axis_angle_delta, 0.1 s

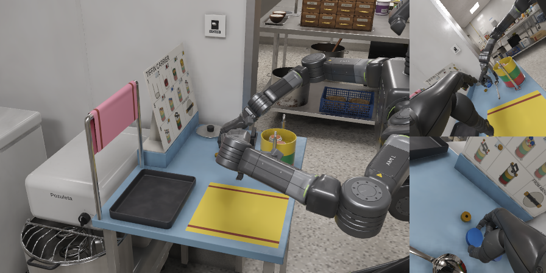R 574 -133 835, 0 0 -100, 100 1 0, 25, tips 15 20 124, 15 75 126, 6 44 68, -10 40 60, -21 40 55. L 449 249 1029, 9 -49 -86, -15 85 -50, 96, tips 15 12 123, 21 -106 124, 4 -106 125, -13 -107 122, -28 -104 102. Base. Camera 234 1314 1642, 26 -85 -45, -96 -29 0

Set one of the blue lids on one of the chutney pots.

right position: 0.1 0.0 0.1; rotation: -0.13 0.99 -0.06 0.1; gripper: 1.0; thumb: 0.1 1.0 -0.1; index: 0.2 -1.0 -0.1; middle: 0.0 0.0 -0.3; ring: 0.0 0.1 -0.3; little: 0.0 0.1 -0.2
left position: 0.0 0.0 0.0
base: 0.0 0.0 0.0
